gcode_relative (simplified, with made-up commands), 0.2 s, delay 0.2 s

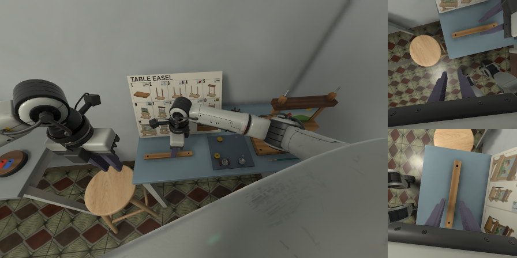R 472 -70 771, 6 20 -98, 95 -31 0, 41. L 401 130 927, 0 0 -100, -38 -92 0, 30. Base. Head -23 53. Camera 139 -29 1352, 56 -24 -80, -39 -92 0

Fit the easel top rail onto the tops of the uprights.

T1 G91 G1 X0.4 Y-0.8 Z-18.1
